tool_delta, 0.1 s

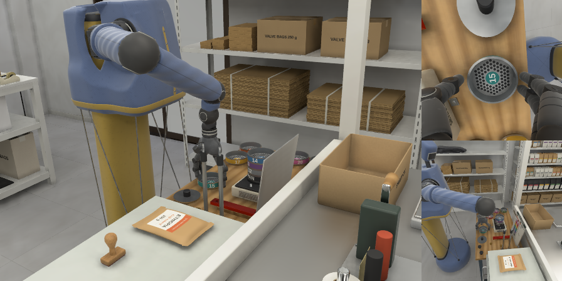R -29 761 1573, -1 100 -1, -66 0 75, 116, tips 0 -70 177, 15 68 178, -15 68 178. Base. Camera 1556, -1 36 93, 100 4 0

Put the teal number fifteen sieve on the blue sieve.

R501500502500500500501t500500500i500500500m500500500
